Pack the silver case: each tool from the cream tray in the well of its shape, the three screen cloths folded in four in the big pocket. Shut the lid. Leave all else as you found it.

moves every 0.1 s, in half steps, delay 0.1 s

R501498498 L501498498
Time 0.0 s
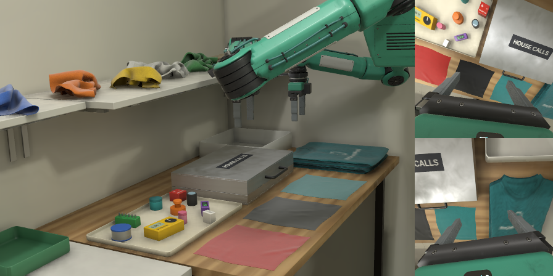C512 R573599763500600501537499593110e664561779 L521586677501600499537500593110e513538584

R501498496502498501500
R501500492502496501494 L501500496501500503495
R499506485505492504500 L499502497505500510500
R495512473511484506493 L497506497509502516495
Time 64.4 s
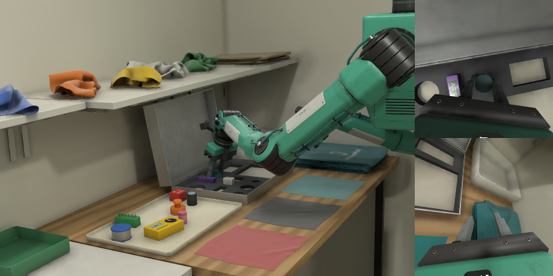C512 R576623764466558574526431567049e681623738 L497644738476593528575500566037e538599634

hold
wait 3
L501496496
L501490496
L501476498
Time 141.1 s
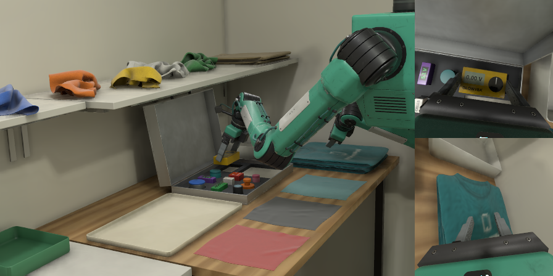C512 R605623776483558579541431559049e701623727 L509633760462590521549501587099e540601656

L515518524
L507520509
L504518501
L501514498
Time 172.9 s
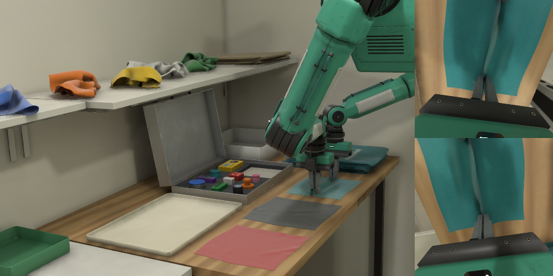C512 R597647729496600494415500553002e686558735 L577648693504600506585500447006e543579603

L501500498500500500495
hold
L501500498500500500508
hold
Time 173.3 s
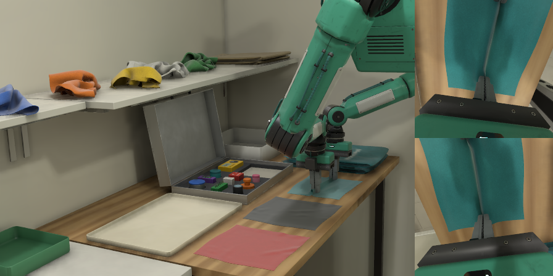C512 R597647729496600494415500553002e686558735 L577647693504600506585500447004e543579603

hold
hold
L501498498500500500494
L501498498500500500494
L501498498500500500495
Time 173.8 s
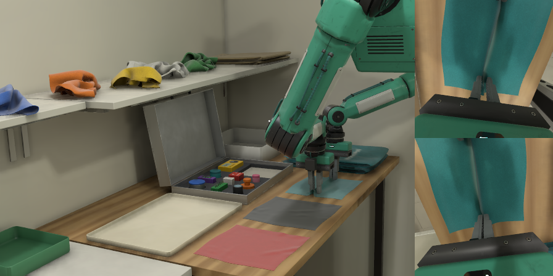C512 R597647729496600494415500553002e686558735 L577648692504600505585500447003e543579603

hold
hold
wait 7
L499502497502500501500
hold
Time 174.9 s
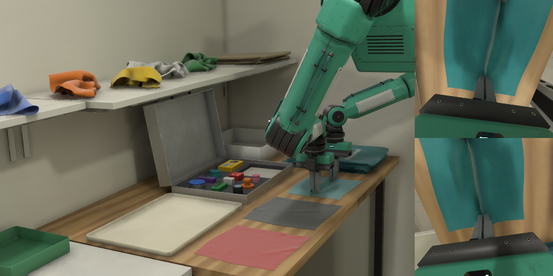C512 R597647729496600494415500553002e686558735 L577648693504600505585500447002e543579603

hold
R501500498 L499502497
R501496498501502498500
R501486496 L497492497499502502500
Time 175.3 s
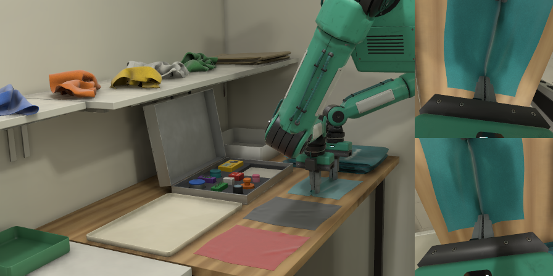C512 R597647729496600494415500553002e686558735 L577648693504600506585500447002e543579603

R499474496502500501500 L499478497
R499466497 L501468498
R499462497 L501464498
R496458501 L496460501
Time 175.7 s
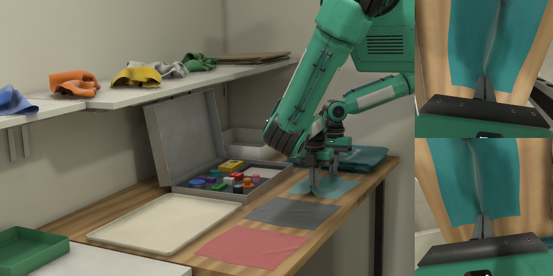C512 R597641728496600495415500553002e687555737 L577642693503600506584501446002e541578603

R493458502501500503500 L492458504501500503500
R490456505502500505500 L490454505502500505500
R490456505502500505500 L490454505502500505500
R487456506502500505500 L487456506502500505500
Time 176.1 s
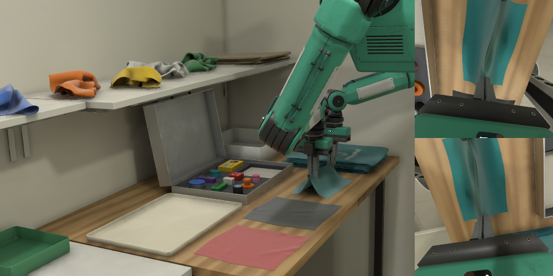C512 R595633730494600496416497553002e687552739 L575634694501600507584503446002e539577604

R484458509505500504500 L484460509502500505500
R476462513505500504500 L479462512504500506500
R474466514502500505500 L474466514
R474468514502500505500 L474468514503500503500
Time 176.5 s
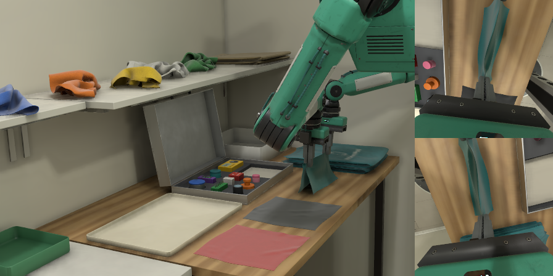C512 R591625732491600498416493553002e687550742 L571626696497600509584507447002e536575605

R476472513502500505500 L478472514502500505500
R485482507e494506500 L487482508502500505500
R492488504 L492490504
R498494499502500501500 L496494499
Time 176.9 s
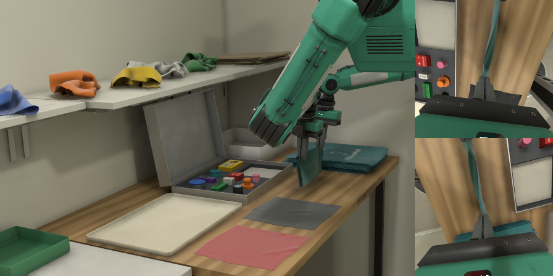C512 R587620735488599499416490553002e685550744 L567621699495599511584510447002e534573607

hold
hold
hold
hold
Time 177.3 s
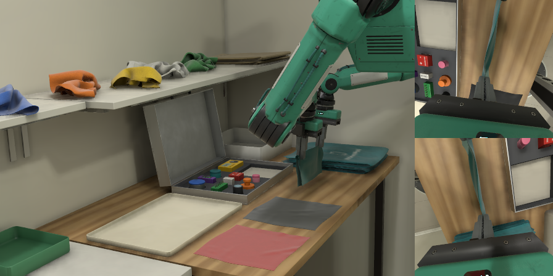C512 R586619735488599500416490553002e685550743 L566621699494599511584511447002e533572607

hold
hold
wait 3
R501502498501500503500 L503502497502500501500
R501506496502500505500 L505506498503500503500
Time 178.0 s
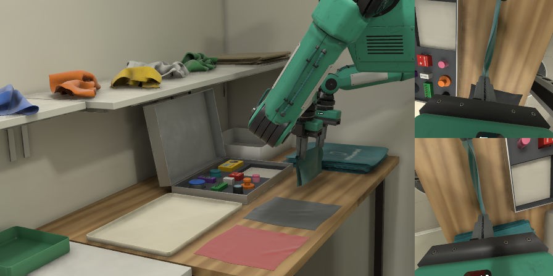C512 R586620735488599500416490553002e685550743 L567621699494599511584511447002e533572607

R506516494506500508500 L508514494506500508500
R512524489507498511500 L514522490509498512500
R518528485508498513500 L520528486510498514500
R523530483510500514500 L523528483510500514500
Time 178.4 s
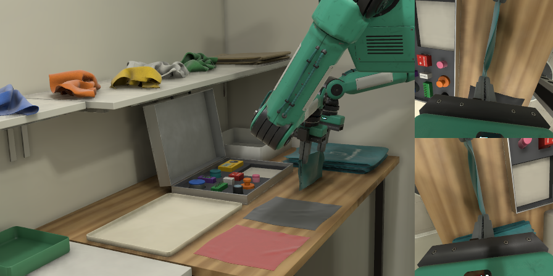C512 R588624734481598503416482552002e688550742 L569625698488598515584518448002e535574606

R525528483510500514500 L525528483508502513500
R526526482508500513500 L526528482509500512500
R526528482508500513500 L528528482509500512500
R528528480508500513500 L528526482508500513500
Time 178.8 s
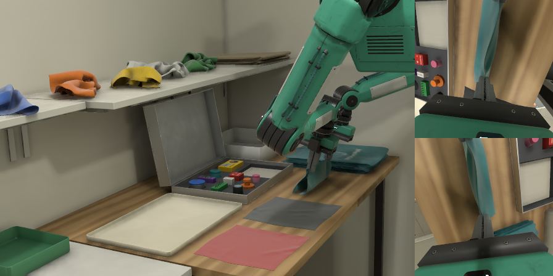C512 R594631730470595510419469550002e697548735 L575632694478595522581531450002e539578602

R528524480509500512500 L528524480507500511500
R531522479507502511500 L531524479507500511500e515508495
R531522479507502511500 L529522478507500511500
R531522479507500509500 L531522479507500511500
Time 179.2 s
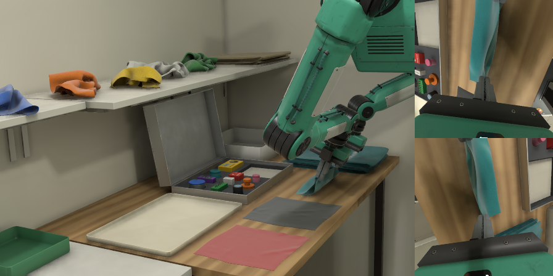C512 R600637726462591515422460549002e705548728 L581638691470591527578540451002e543580601

R533522480507500509500 L531524479507500509500
R531522479507500511500 L528522480507500509500
R528520480507500511500 L528520480506500508500
R526516482506500508500 L525516483504500508500
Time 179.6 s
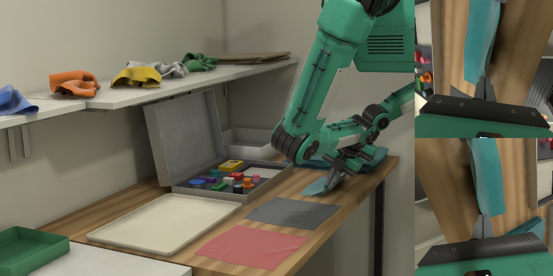C512 R606641723457588519425453547002e710547721 L587642687464588531575547453002e546582599

R517510489 L517510487502500505500
R509506493503500503500 L509506493
L503502497502500501500
hold
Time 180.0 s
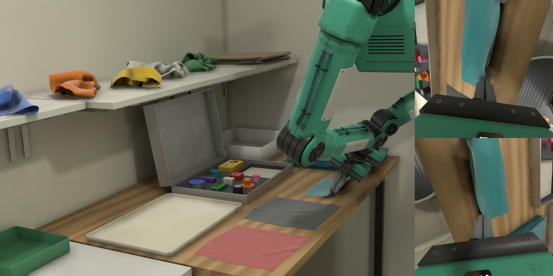C512 R609644721454586521427449545002e714548714 L590645685462587532574550454002e550583598

hold
R501498498
R501498498500500500518 L501498498500500500518
hold
hold
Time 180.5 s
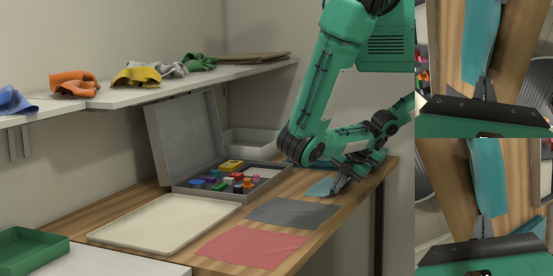C512 R609644721454586521427450546012e714548714 L590645685462586532574550454015e550583598

hold
hold
R503496497 L501498496
R506490496 L501496496
R508480494 L504492495
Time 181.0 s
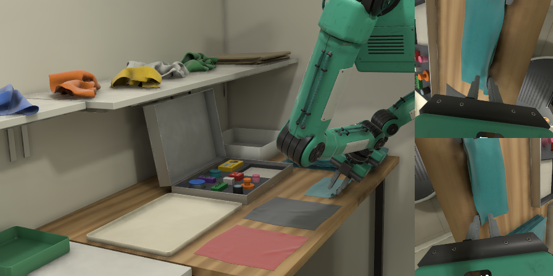C512 R609643720454586521427450546020e714548714 L590644685462587532574550454020e550583598

R513472492e516480497 L505488493
R517468489498502499500 L508482490
R513468488498506499500 L508478488
R504474489496514499500 L510474489
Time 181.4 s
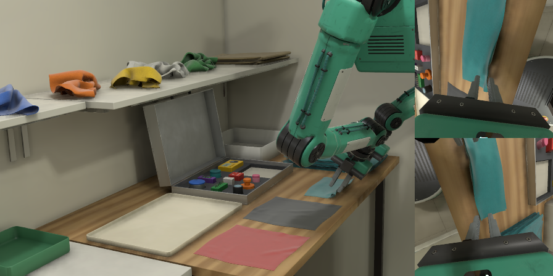C512 R612638719454586520427450547020e717543714 L591641684462587532574550454020e550583598

R495484490493524495500 L507476486
R484492490489530496500 L498478480499500497500
R479496488489532496500 L488482474497500497500
R479496486489534496500 L473488467496500494500e466494477
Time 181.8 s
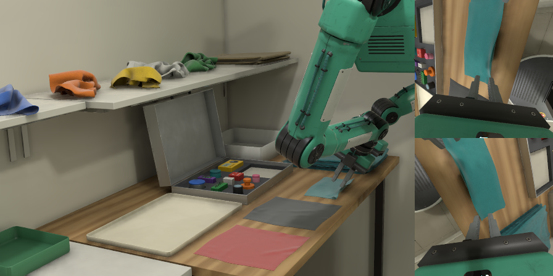C512 R610635717461589523438456565020e716549707 L591636680463587532574548454020e547584595

R479496486487534493500 L463492459493500491500
R479496486487536493500 L454494456493500489500
R479498486489534496520 L453496454494500487520
R481498487489534496500 L453496454493500489500
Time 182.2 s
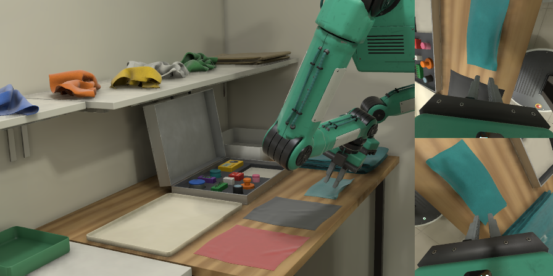C512 R606634715470592523453464581020e713557700 L583635672469591528577541452020e540582589

R481496487487536495500 L451496453491500488500
R479496486487534495500 L453498454491500488500
R479496486489534494500 L451498453493500489500e452480451
R479496488489534494500 L451496453493500489500
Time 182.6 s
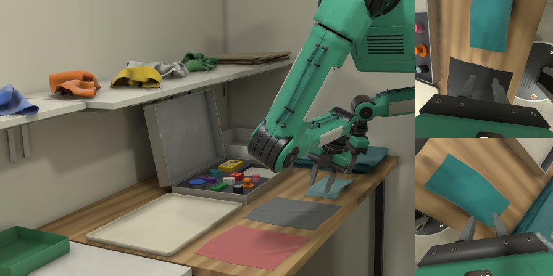C512 R601634712478595521475474593040e706566691 L573635663477595522580531449040e531580577

R479496486489534496500 L451494453492500487500
R480496484487534495500 L453496452492500487500
R480496484487536493500e449538452 L453496454493500489500
R479496486489536494500e448536454 L453496454493500489500
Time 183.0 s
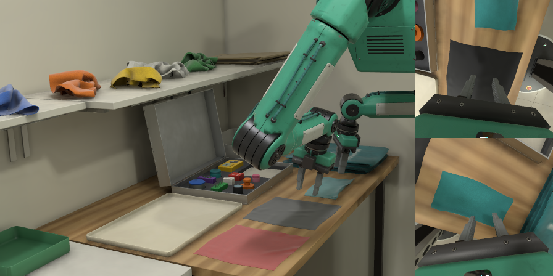C512 R596634709488598516503484599040e694577680 L561634652487598516583520448040e519574564

R481498487489534496500e450530461 L453496454491500488500
R482498490489534496500 L453496454491500488500
R486500493487534495500 L452496455493500489500
R489502496487534495500 L454496456493500489500
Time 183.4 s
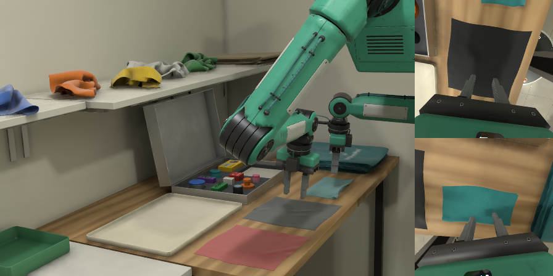C512 R593633707494599510525491597040e686581673 L552633643495599511584510447040e514569556

R494502498489534494500 L460496458493500489500
R496502501491530495500 L467496467494500492500
R495502502491528497500 L475496474496500494500
R497502501492518497500 L486498485497500497500
